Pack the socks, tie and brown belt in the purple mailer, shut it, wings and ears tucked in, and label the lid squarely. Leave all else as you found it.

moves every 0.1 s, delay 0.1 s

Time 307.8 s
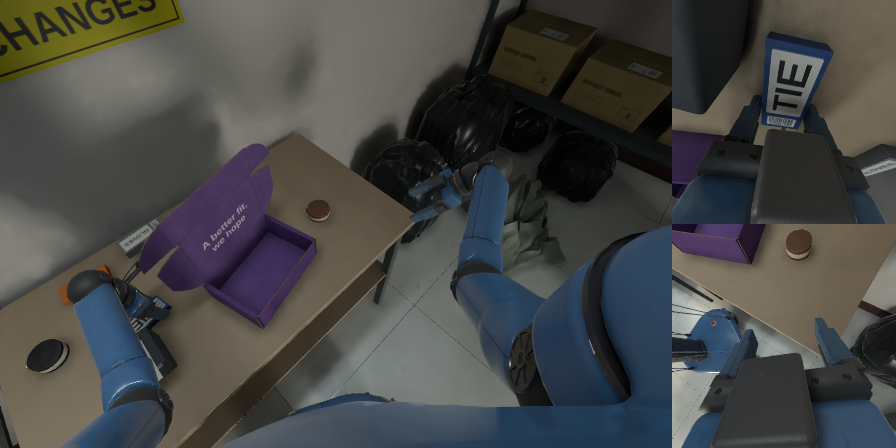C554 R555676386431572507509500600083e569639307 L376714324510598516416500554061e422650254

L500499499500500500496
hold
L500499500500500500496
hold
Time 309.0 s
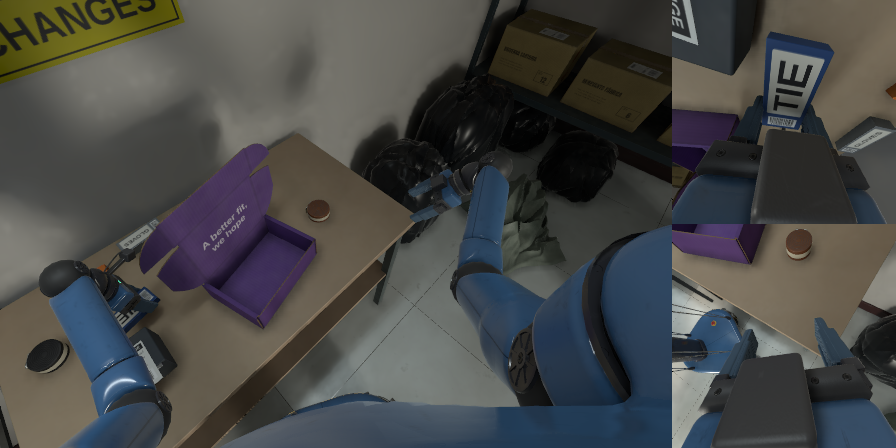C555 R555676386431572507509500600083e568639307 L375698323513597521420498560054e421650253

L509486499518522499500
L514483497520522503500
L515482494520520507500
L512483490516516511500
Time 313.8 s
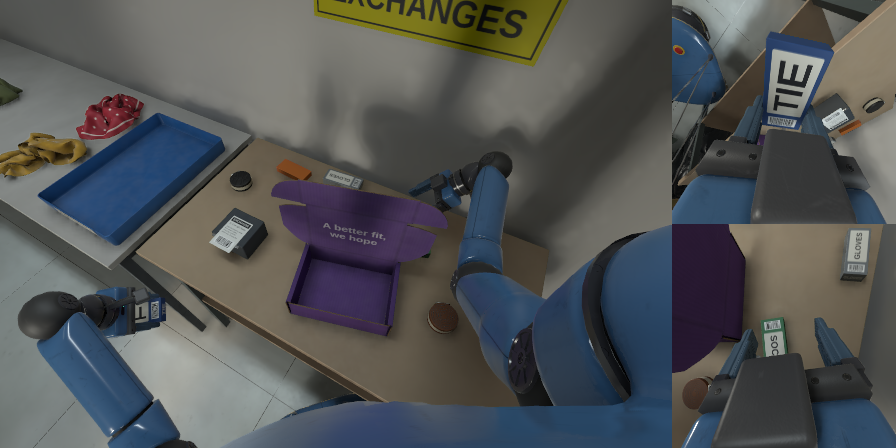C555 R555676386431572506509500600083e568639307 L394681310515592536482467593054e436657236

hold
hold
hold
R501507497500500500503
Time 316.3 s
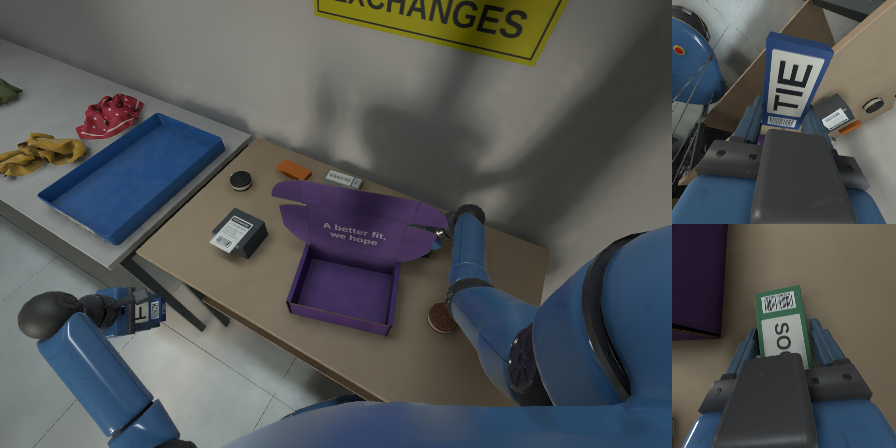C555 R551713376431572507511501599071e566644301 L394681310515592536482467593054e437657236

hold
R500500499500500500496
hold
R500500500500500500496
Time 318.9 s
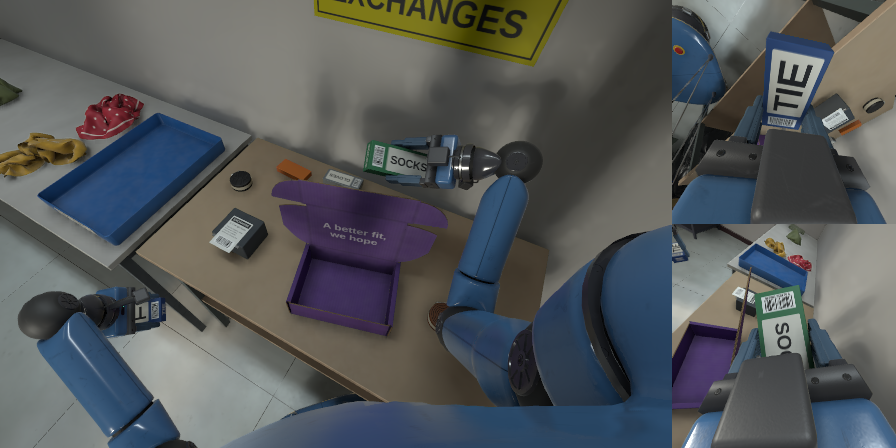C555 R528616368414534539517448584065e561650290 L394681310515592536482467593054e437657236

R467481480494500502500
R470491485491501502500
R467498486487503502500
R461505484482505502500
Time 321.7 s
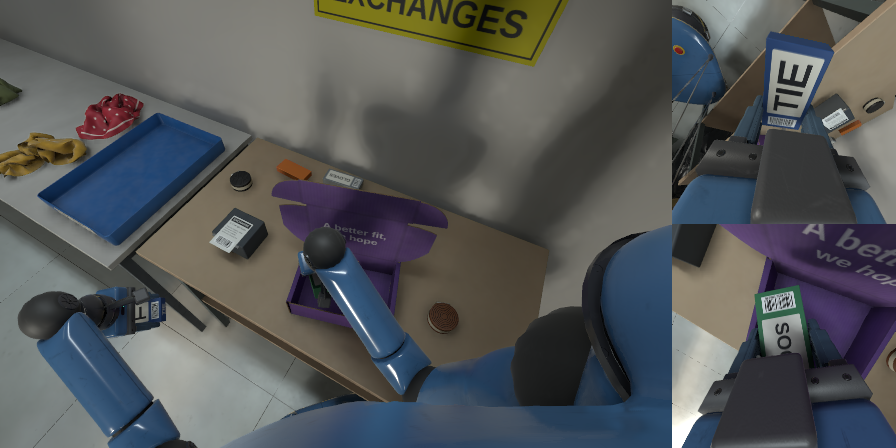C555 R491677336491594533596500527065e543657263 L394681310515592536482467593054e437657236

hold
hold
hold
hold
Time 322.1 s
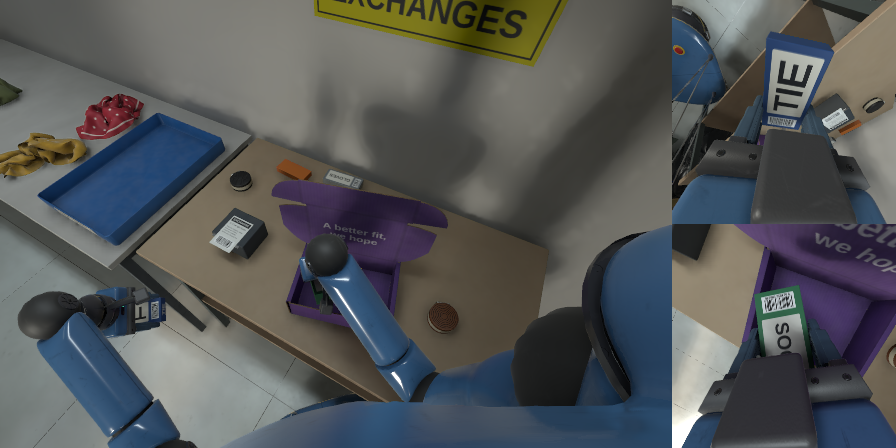C554 R491677334491594533596500527065e545657261 L394681310515592536482467593054e437657236

B500501499
B496504492
B490509479
B483516464
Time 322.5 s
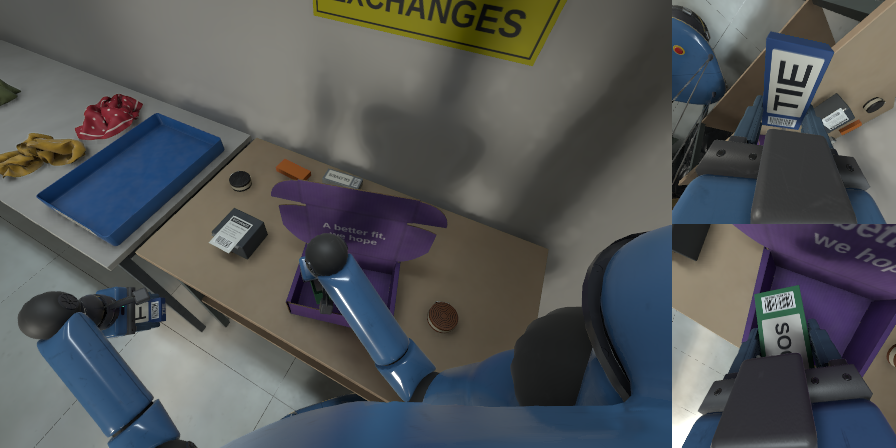C555 R491677334491594533596500527065e544657261 L394681310515592536482467593054e436657235

B477522452
B472527442
B469530435
B468532430
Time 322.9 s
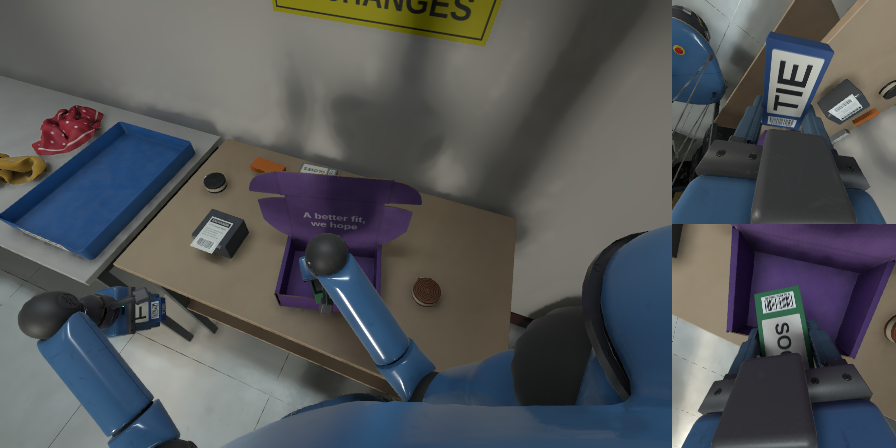C555 R491677334491594532596500527065e544657261 L394681310515592535482467593054e436657235

R499499500 B468532430
B470530434
B473527440
B477522449
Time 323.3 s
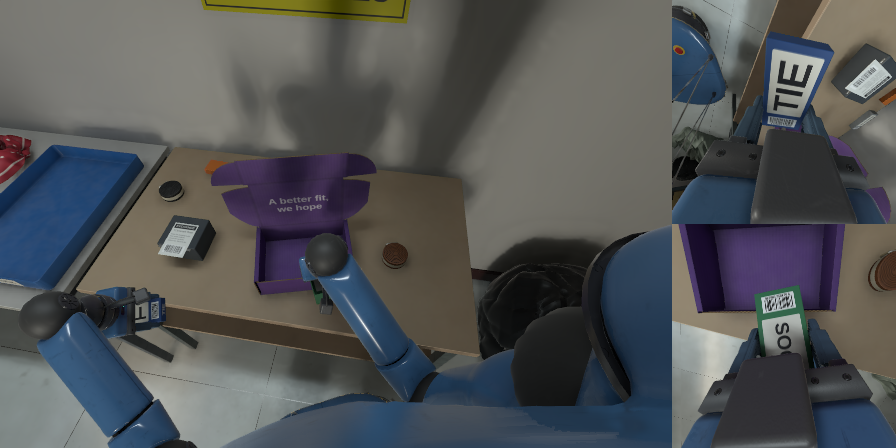C554 R491677334491594533596500527065e544657262 L394681310515592536482467593054e437657236

B482517461
B489511474
B495505489
hold
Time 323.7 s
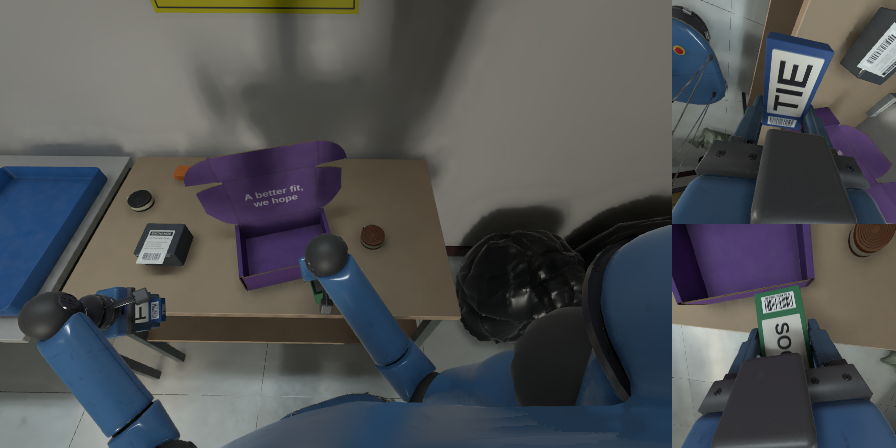C554 R491677334491594533596500527065e545657262 L394681311515592536482467593054e437657237

hold
hold
hold
hold
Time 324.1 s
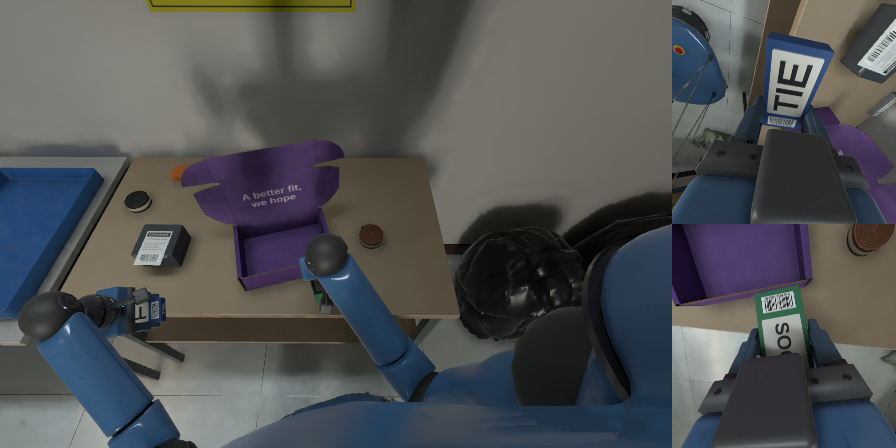C555 R491677334491594533596500527065e544657261 L394681310515592535482467593054e436657235

hold
hold
hold
hold
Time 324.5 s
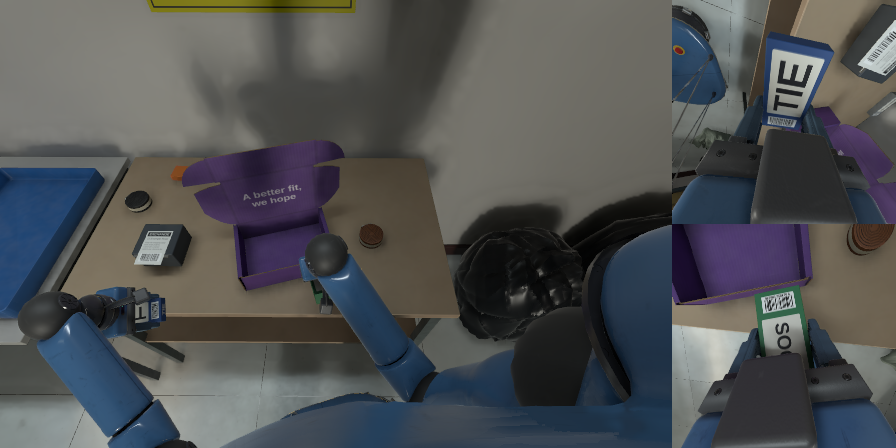C554 R491677334491594533596500527065e545657262 L394681310515592536482467593054e437657236

R497500508 L506498507499500500500
R492501518 L513497516497499500500
R486503530 L521496526495499499500
R482504540 L527496534494499498500
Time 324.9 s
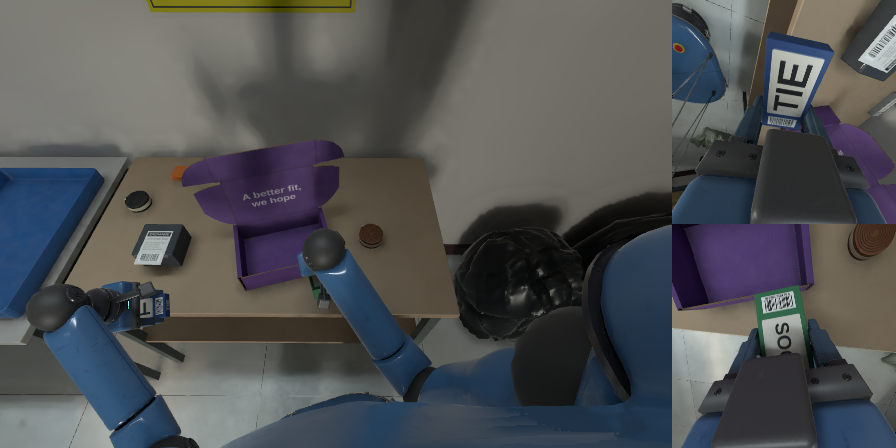C554 R490677338491594533596500527065e542657265 L397680314515593534481469593054e436656238

R480504546 L530495540493498498500
R479504548 L532494542493498498500
R479503547 L534494542493498498500
R481503542 L534494541493498498500
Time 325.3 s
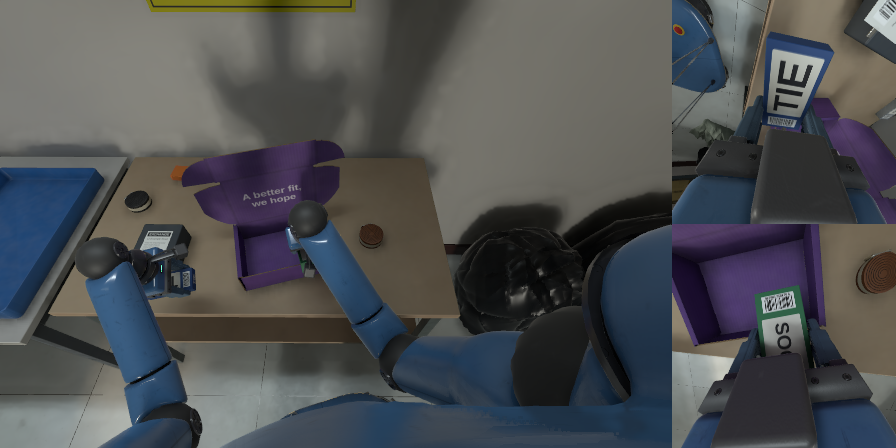C555 R481679357491594532596500527065e532653279 L410678330517596524478480595054e434653250

R485502532 L533493542493499499500
R490501522 L533493541493499499500
R495500511 L532493539493498498500
L530493536494498498500
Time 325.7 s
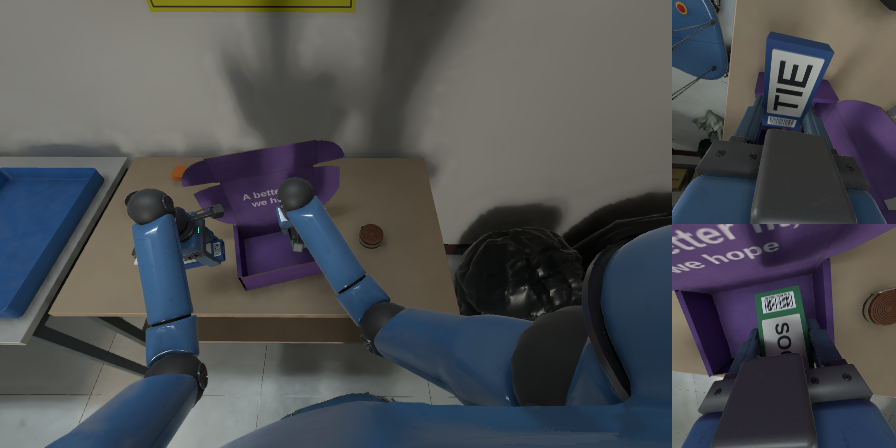C555 R474681372491594532596500527065e525647290 L425676349518598513476492597054e434646269

L523494528496499499500
L515496518498499499500
L507498509
L501499502500500500500
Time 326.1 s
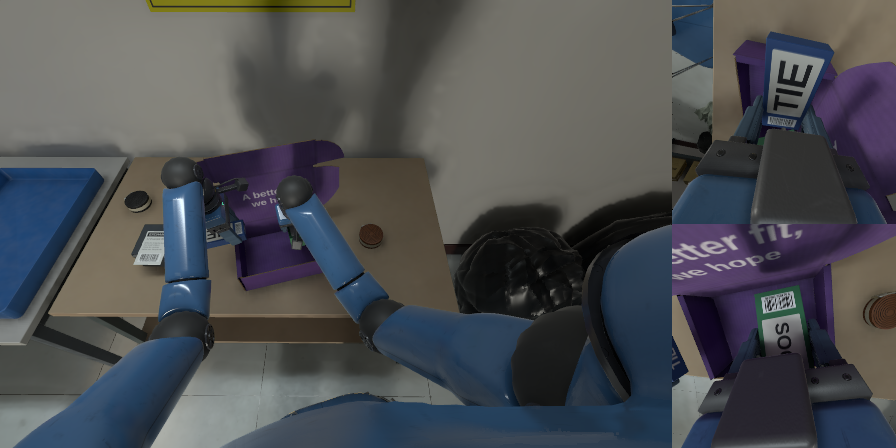C555 R474681373491594533596500527065e524646291 L435674362520598506473500596054e436637282

hold
L500499500
hold
hold
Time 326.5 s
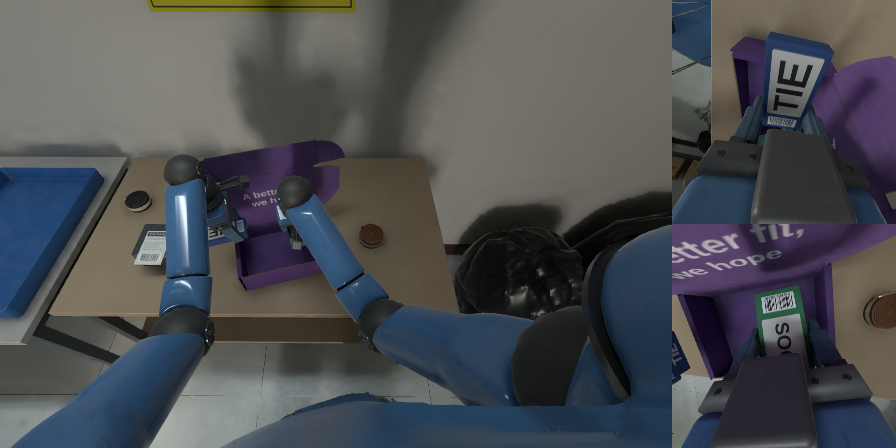C555 R474681373491594533596500527065e524646291 L435674363520598506473500596054e437637283

hold
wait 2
L500500498
hold
hold
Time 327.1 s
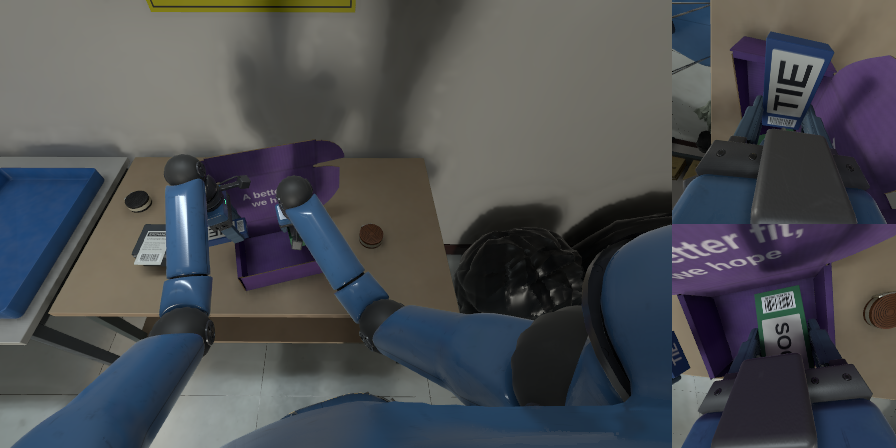C555 R474681373491594533596500527065e524646291 L436674363520598506473500596054e437637283

hold
R500507501
R500517502
R500526503
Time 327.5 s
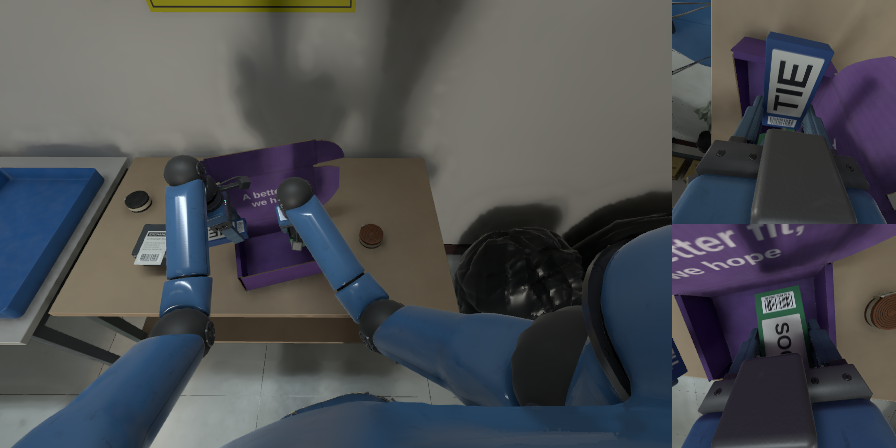C555 R474683373491594533596500527065e524647291 L435674363520598506473500596054e437637283

R500531502
R500533501
R500533500
R500532499
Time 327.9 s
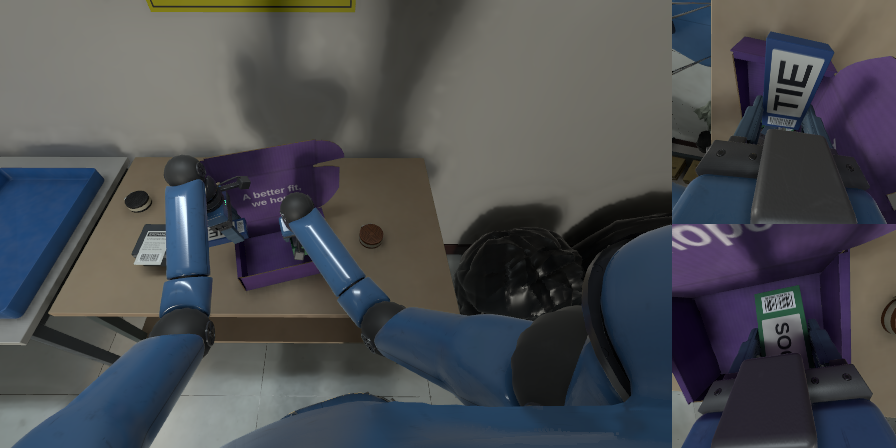C555 R473698374491594533596500527065e525647290 L435674363520598506473500596054e437637283

R500529499
R500523499
R500516499
R500513499
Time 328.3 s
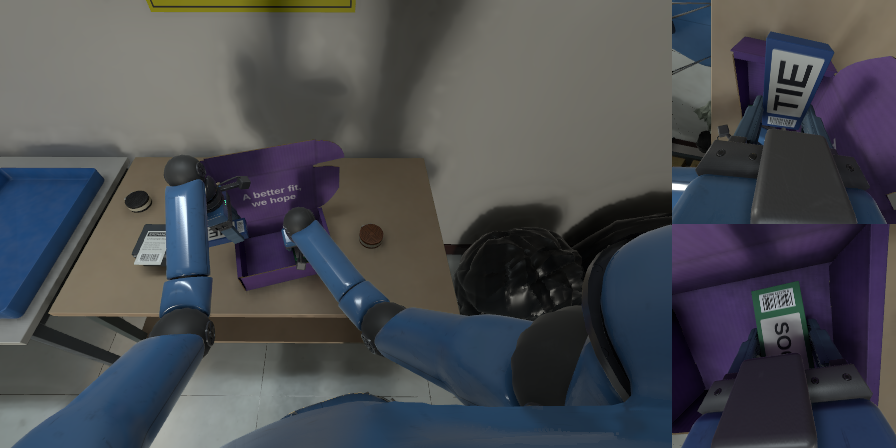C555 R473709374491594533596500527066e525647290 L435674363520598506473500596054e437637283

R500512500500500500511
R500507500
R500502500
hold
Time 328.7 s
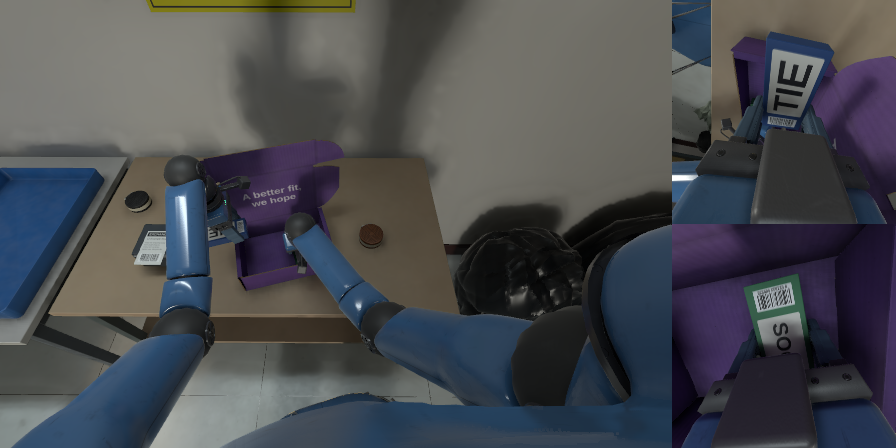C555 R473713374490594533596500527066e525647290 L435674363520598506473500596054e436637283

hold
hold
hold
hold
R500490500
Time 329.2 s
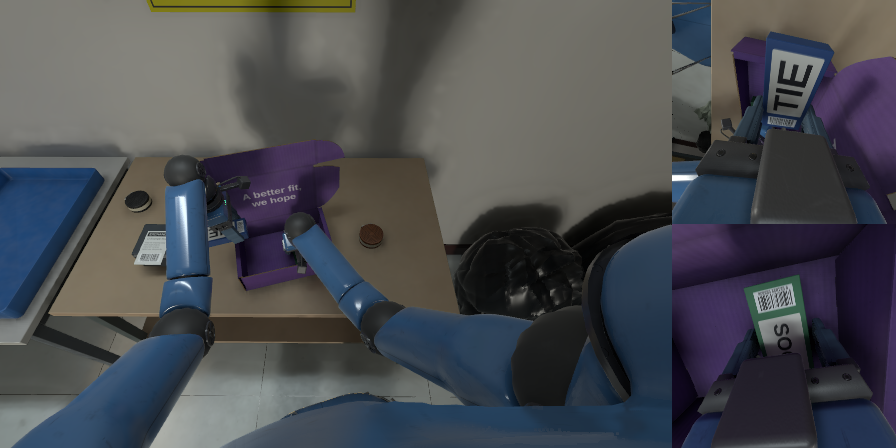C555 R473714374491594533596500527077e525647290 L435674363520598506473500596054e437637283

R500478500
R500465500
R501457499
R503455500501497499500
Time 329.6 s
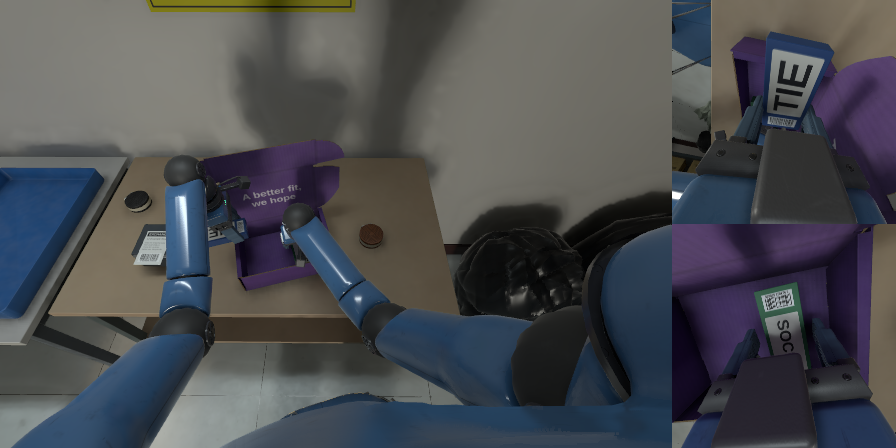C555 R473702374491594533596500527077e525647289 L435674362520598506473500596054e436637283

R506459500502493497517
R513469500504486493500
R519478501507478490500 L501500500
R523484501508473488500 L507504500
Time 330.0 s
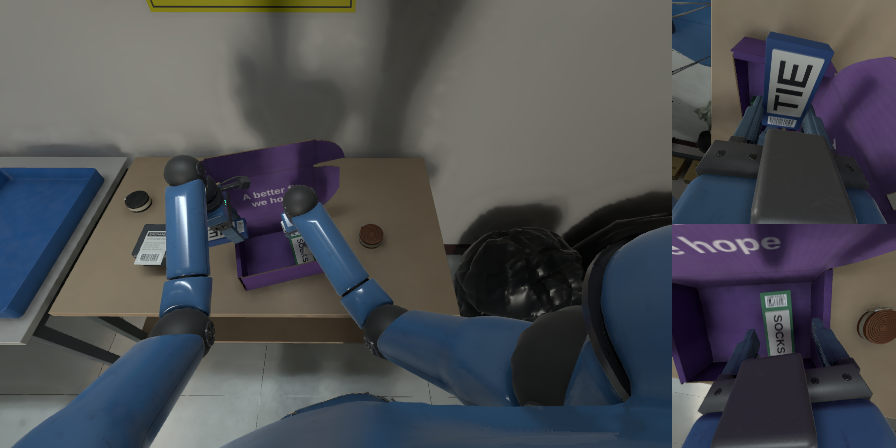C555 R478686374492593536590492542077e527648289 L436674363520598506473500596054e437637283

R525487501509472487500 L515509500
R525488500509472486500 L526516499
R524490500509473485500 L533521499
R524492501509473484500 L536523500
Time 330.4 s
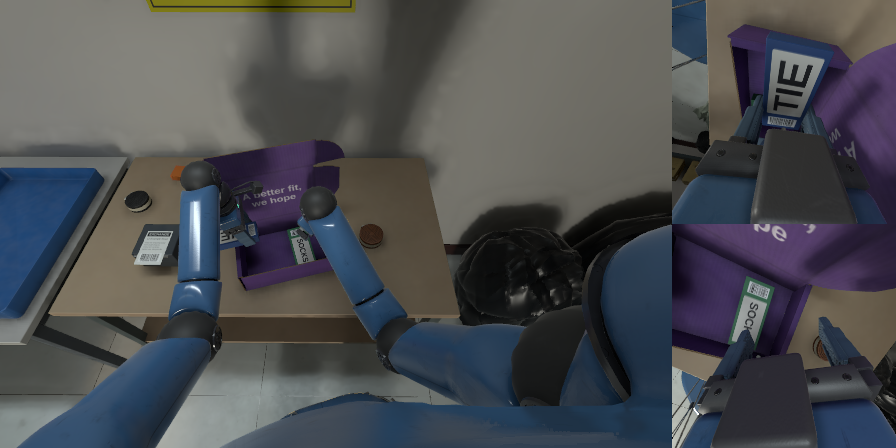C555 R488680374493589545561468573094e532651284 L444680363520598505473500596054e439638282

R523494501508473483500 L535522500
R523497500508473482500 L527518500
R522500500508474482500 L518512500
R522503500508474481500 L509505499
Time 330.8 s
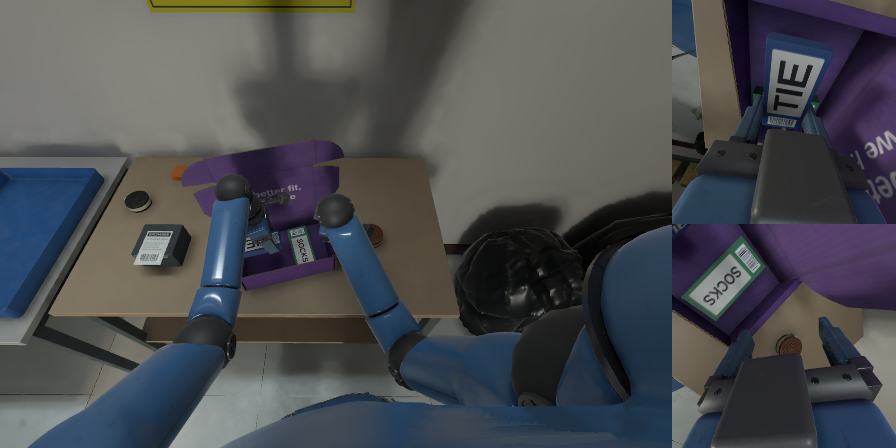C555 R499678375495584554516448584094e537654277 L457689363520598506473500596054e445640280

R521505500508474480500 L503501499
R520509501508475480500
R520511501507476479500
R520514500507477478500
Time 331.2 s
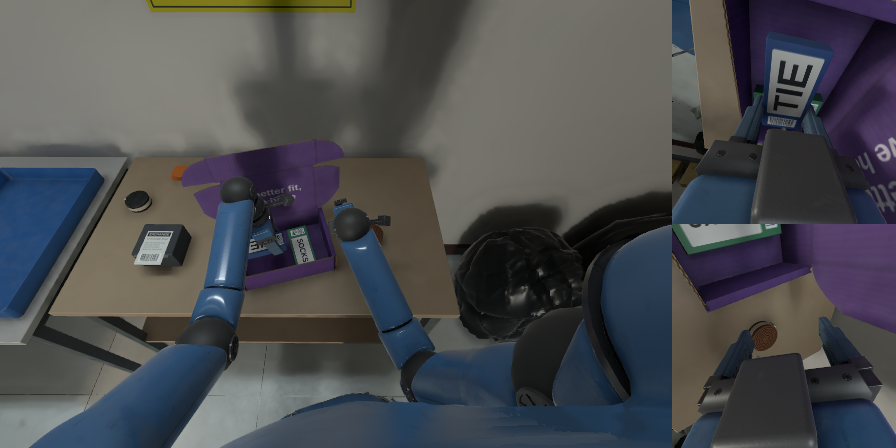C554 R508681375497579562467441574094e543656270 L459690363520598506473500596054e447640280

R519516500507477478500
R519517500507477478500
R519517500507477477500
R519518500506478476500
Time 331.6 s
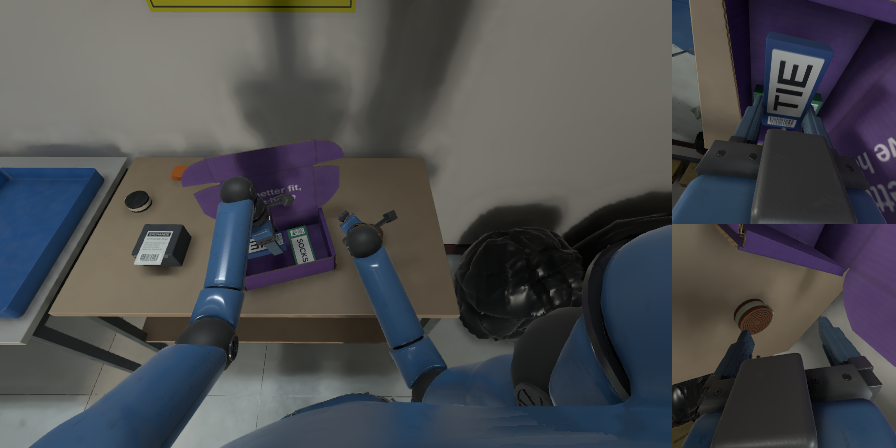C555 R517689375499572569426453548094e547657262 L459690363520598506473500596054e446640280

R519517500506479476500
R519517500506480476500
R518516500506481476500
R515513499505485480500
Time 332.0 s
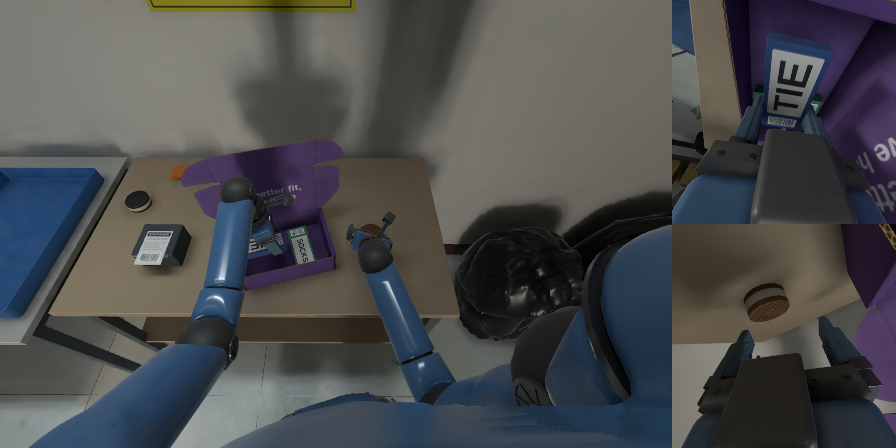C555 R525696376501565576403482517094e550658256 L459690363520598506473500596054e446640280

R510509499503490486500
R505504500502495492500
R502502500
R501501500500500500500
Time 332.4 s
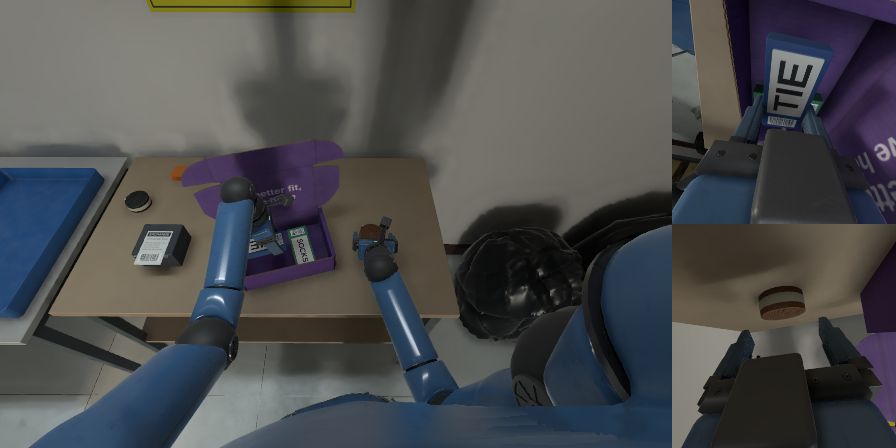C554 R529700376503561579400500503094e550658253 L459690363520598506473500596054e446640280

hold
R500499500
hold
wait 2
R500507508 L500508500500500500505
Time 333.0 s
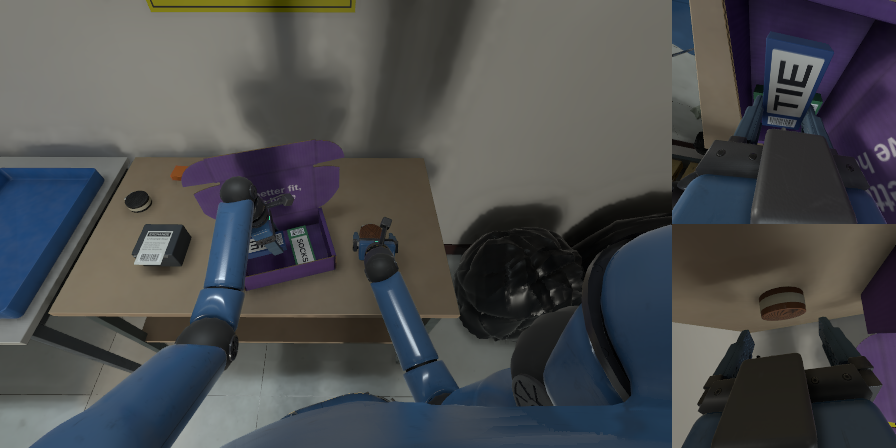C555 R529700376503561579400500504094e550658253 L459690363520598506473500596054e446640280

R500515516500500500495 L500517500
R500521521 L500526499
R500524522 L500531500
R501521518 L500532500
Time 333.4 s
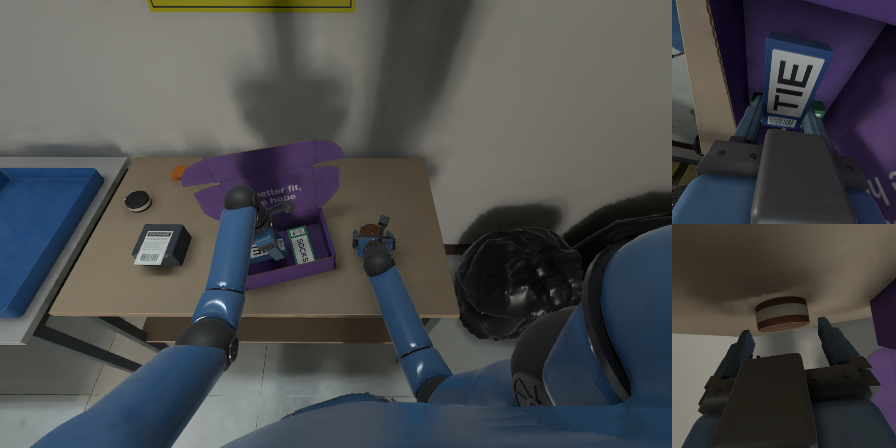C554 R529707383503561579400500504089e549658259 L459699363520598505473500596054e446640279

R501514512500500500495 L500529500
R500507506 L500523499
R500502501500500500495 L500516499
L500512500
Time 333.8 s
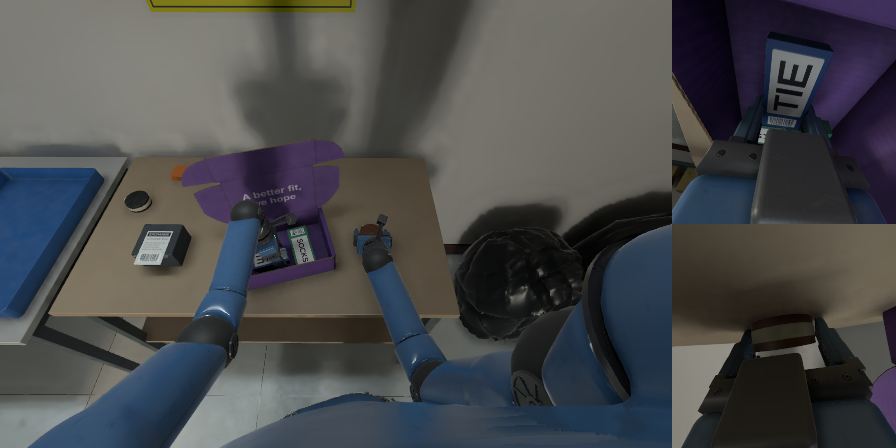C554 R529713388503561579400500504079e547657266 L459711363520598506473500596053e446640281

R500500500500500500495 L500511501500500500512
L500507500
R500500500500500500495 L499503500
hold
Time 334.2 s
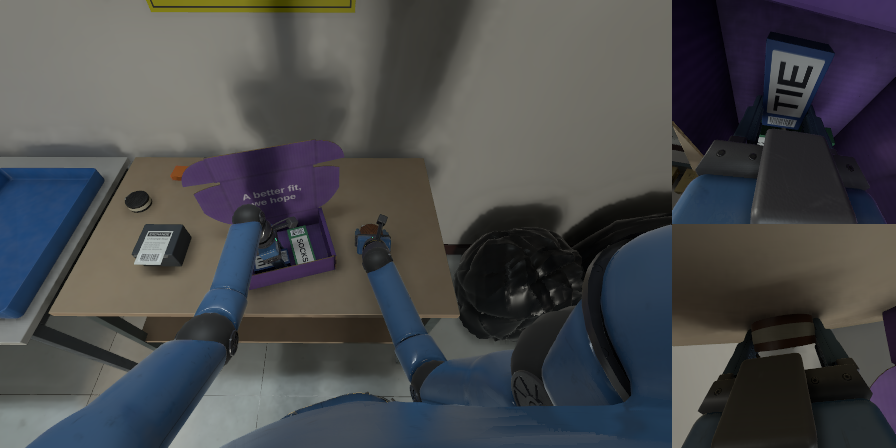C554 R529713388503561579400500504075e547657266 L459714363520598505473500596055e446639282

hold
hold
R500491500 L500490501
R499481500 L500478501
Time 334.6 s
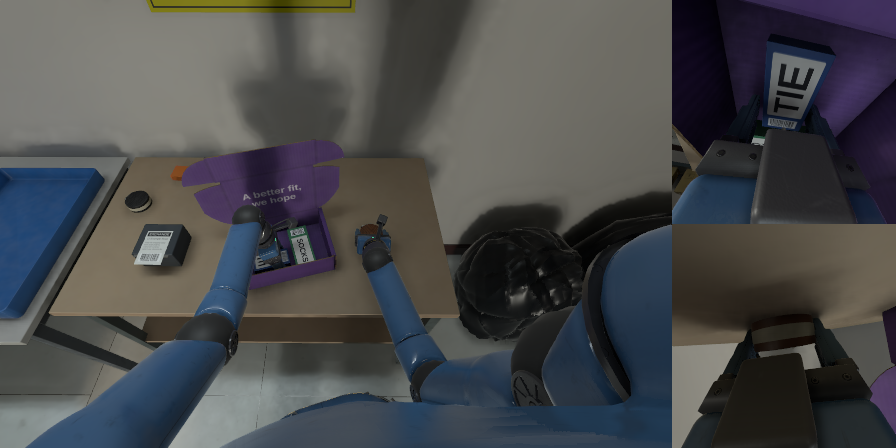C554 R529712388503561579400500504075e547657266 L459714363520598505473500596065e446639282

R498472500500499500500 L500464500
R495467499 L500455498500500500495
R484466498500498500500 L496452498501502500500
R472469497499496500500 L491453498503507501500
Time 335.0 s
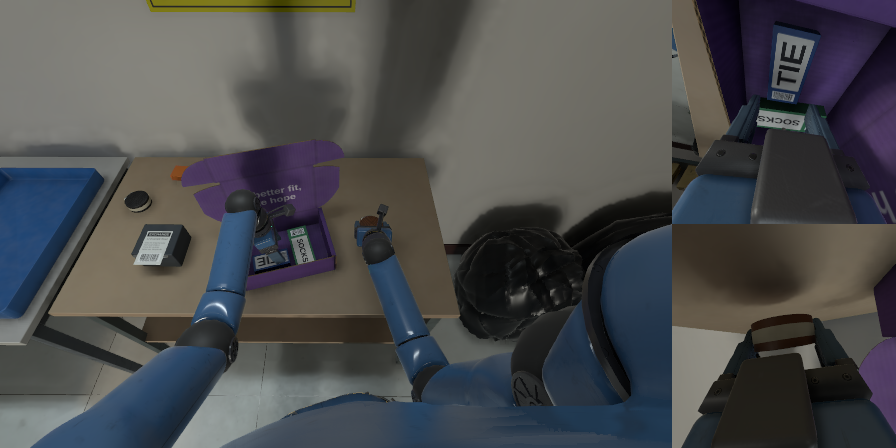C555 R527700387502562579400500502075e547657264 L458697363520598506474499596065e446641279

R461472496499494500500 L478459496509515502500
R454475496499492500500 L466465494514523502495
R450479495499492500500 L461470494516527503500
R448483494499492500500 L462473496518528505494
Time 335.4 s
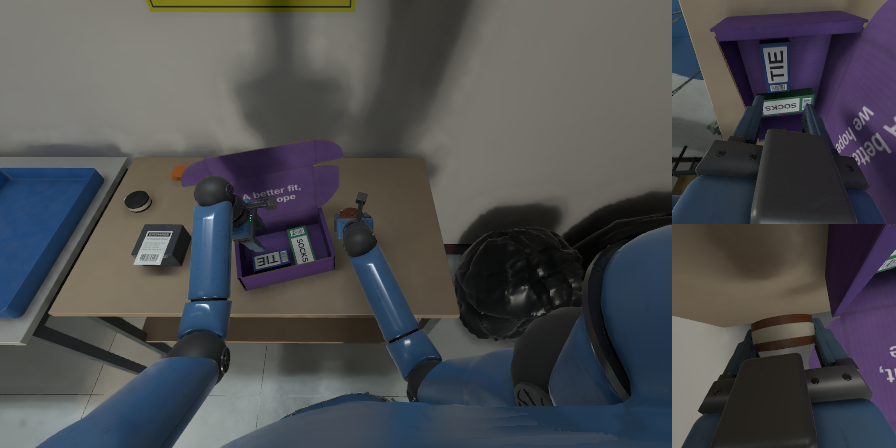C555 R509688385495563578400500493075e545657266 L447680361520596517500483599055e443643275

R446491494499492500500 L464476500518527507500
R447498494499492501500 L466478503518527508500
R450504494500492501500 L469480507518527509500
R454507495500492500500 L471482509518526510500
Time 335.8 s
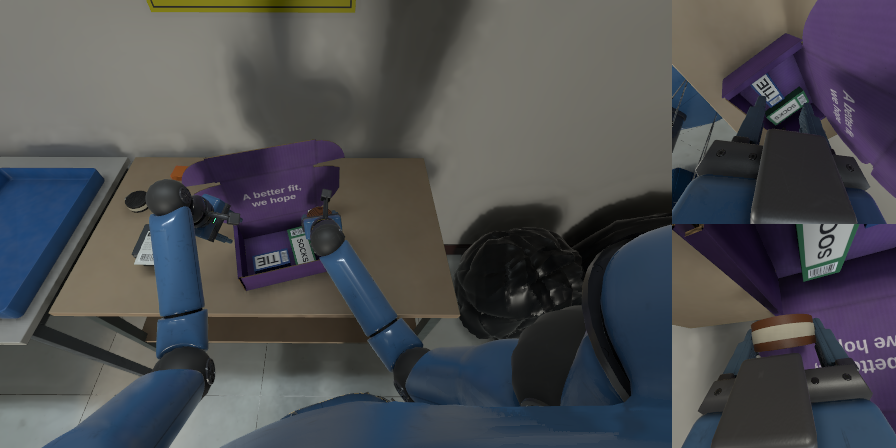C554 R486685383485564576402500481075e539656272 L432669361521591535542459581049e437646269

R464505496499494500500 L472484512519525511500
R476503497499497500500 L474486514519526511500
R488502498500498500500 L477488516518526510500
L479489518518526510500
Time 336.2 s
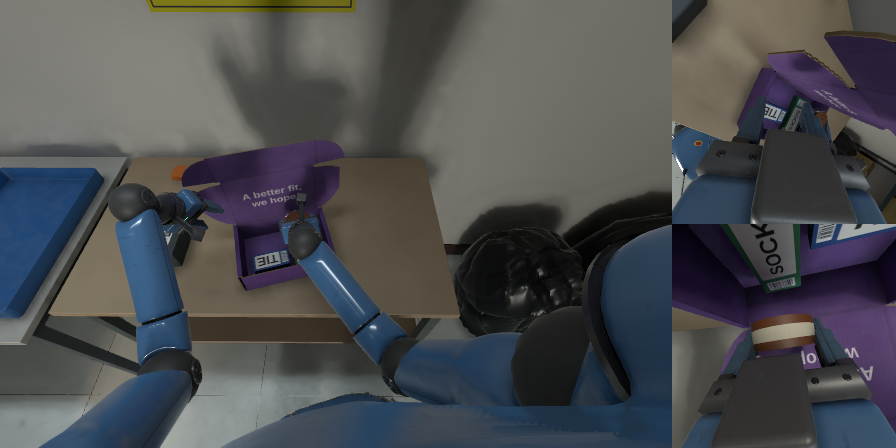C555 R472687381480564574404500474075e534654275 L420662367524583551575451544049e432646268

L482491518519526510500
L486493517520526509500
L489494515520526508500
L492494513519526507500
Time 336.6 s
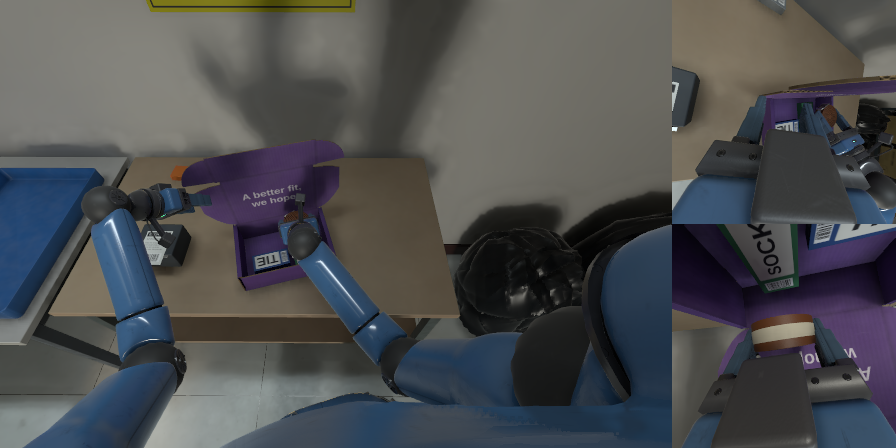C555 R471688381480564574404500473075e534654275 L412659375537570561590457496049e425643270

L496495509517523505500
L499496506516520504500
L500495502517520503500
L501495499517521503500
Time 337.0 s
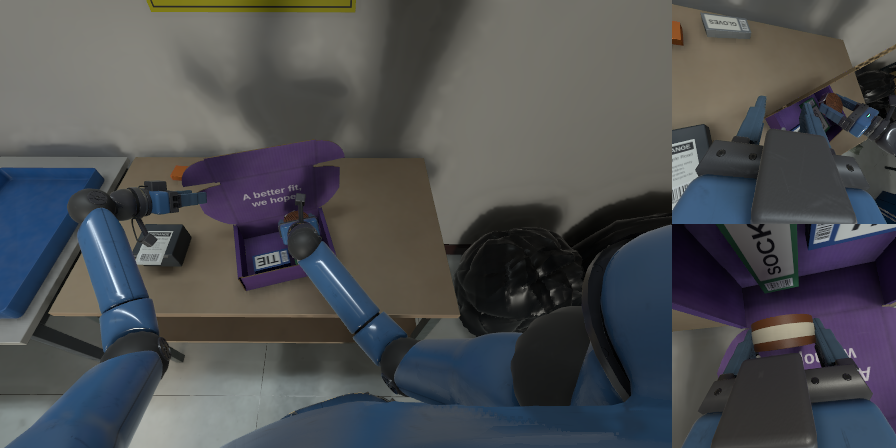C555 R472688381480564574404500473075e534654275 L411657378554557562584470455049e419639273

R500499499 L501494496519522505500
L501494493520522505500
L500495493517518504500
L500496494513513504500
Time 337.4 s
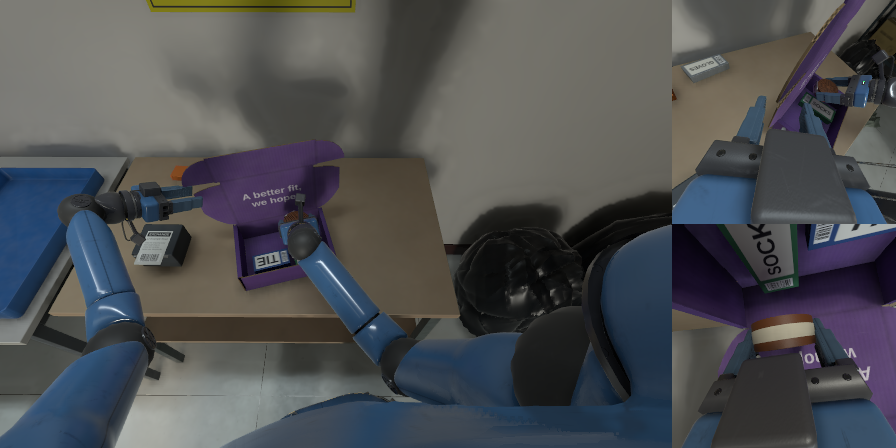C555 R471688381480564574404500473075e534654275 L411655377570543556566492425049e414635276

L500497496507507503500
L500499498
L500500499
hold
hold
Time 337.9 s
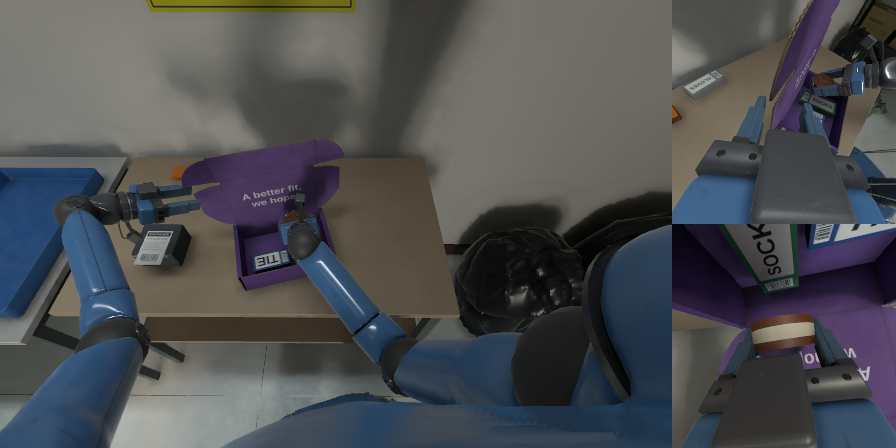C555 R471688381480564574404500473075e534654275 L411654375574541554559501419049e412634277

R500508500
R500517499
R500523499
R500526499
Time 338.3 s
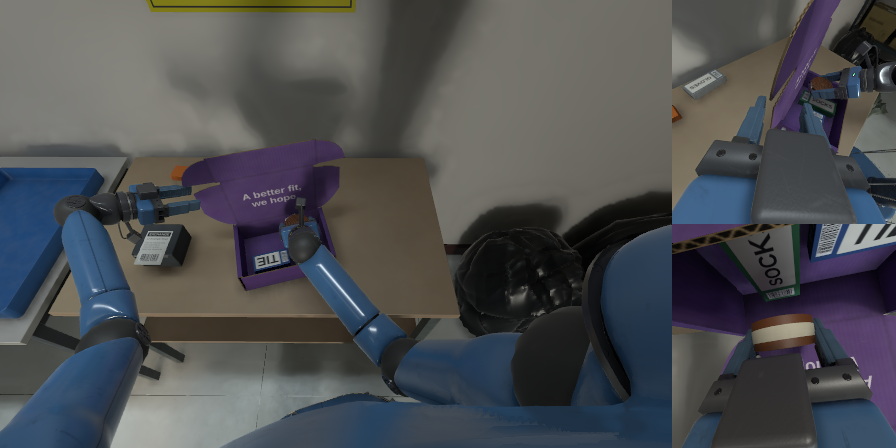C555 R471693381480564574404500473075e534654275 L411654375574541554559501419049e412634277

R500522500
R500516500
R501513499
R501510499500500500512
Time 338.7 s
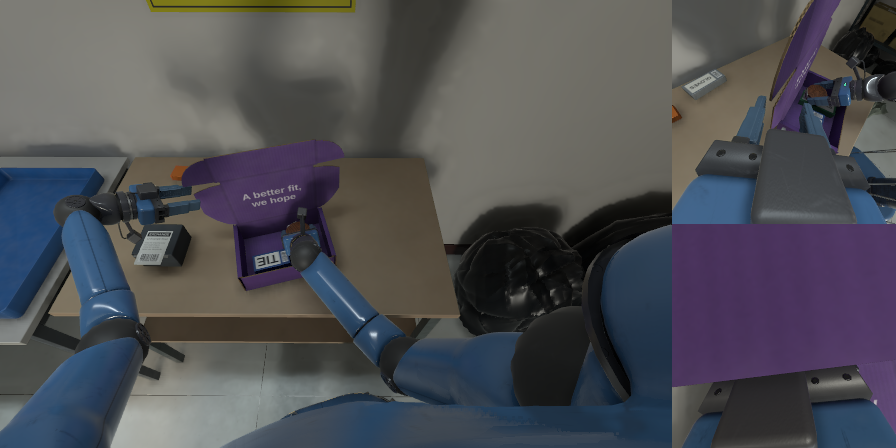C555 R471702381480564574404500473075e533654276 L411654375574541554559501419049e412634277

R500506499 L500499499500501500500
R500502500
hold
hold
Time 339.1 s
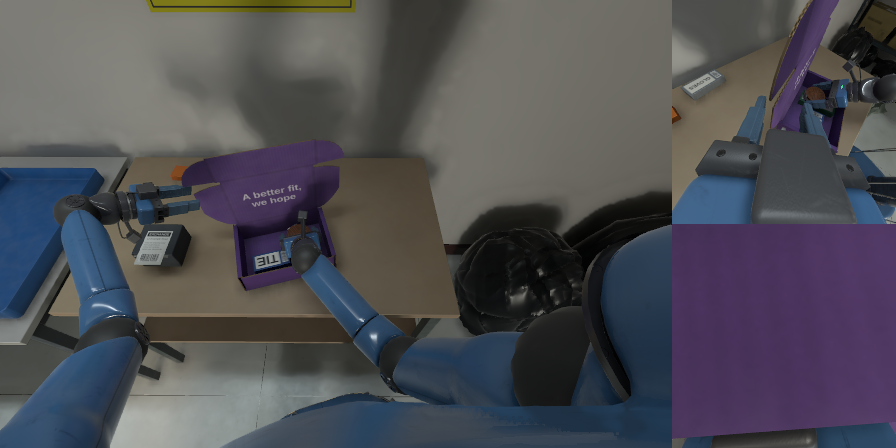C555 R471704381480564574404500473087e533654276 L411654375574541553558501419049e412633277

hold
R500490499
R500478499
R500467499499500501500
R502460496498501503495
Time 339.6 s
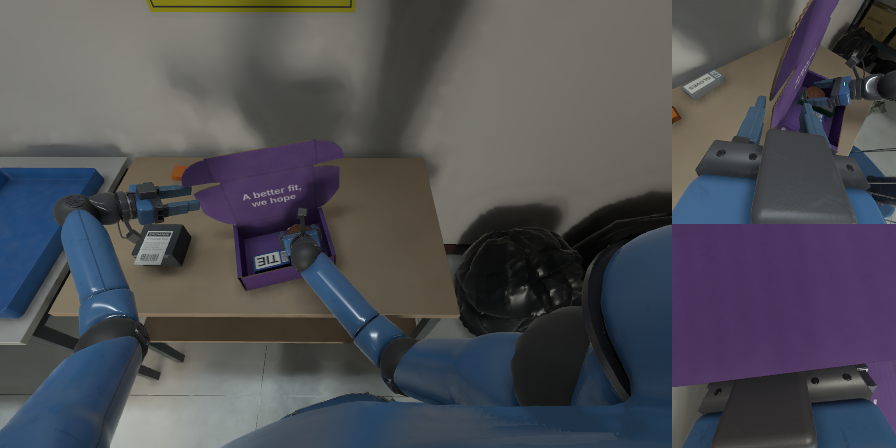C555 R471700381480564574404500473087e534654275 L411654375574541553558501419049e412633277

R506463485494505510500
R510471474488508517500
R513480468485510521500
R515485468483511523500
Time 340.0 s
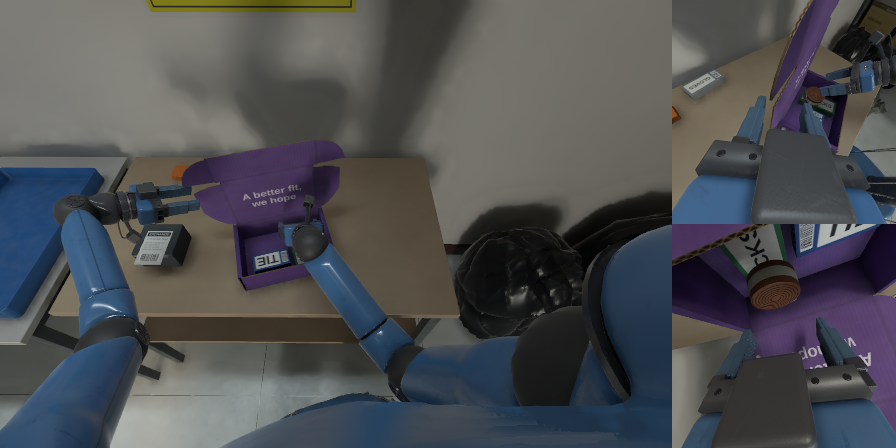C555 R474684374474568569403484480087e538655271 L411654375574541553558501419049e412633277

R517488475481512523495
R518489485481512523500
R519488498480512523495
R521488510479512522500
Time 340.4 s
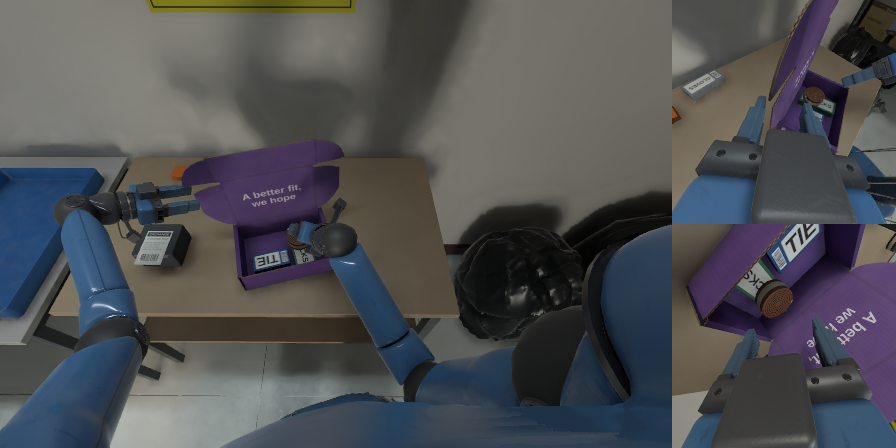C554 R481678364460573555414449506077e544657265 L411654375574541553558501419049e411633278

R523487520479512521495
R524488525479512520500
R525487527478512519495
R525487528477512519500
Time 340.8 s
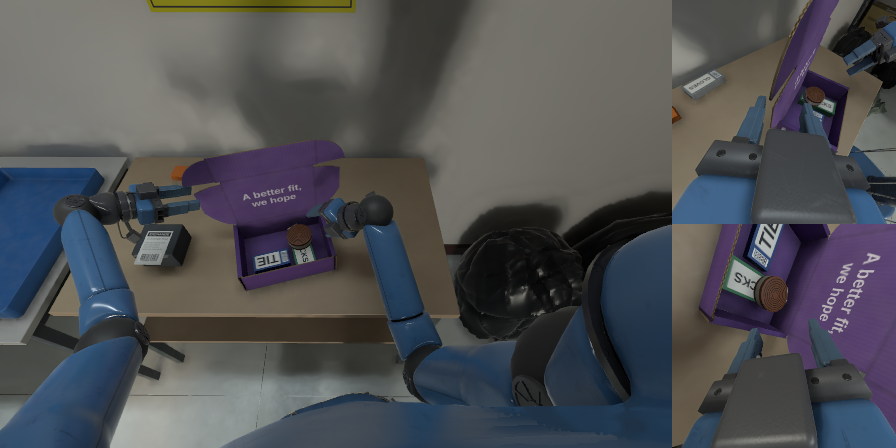C555 R491673371444573540439432540067e544656274 L411654375574541553558501419049e412633278

R524486528477512518495
R524486527477511518500
R525486527477511518495
R524485527476511517500
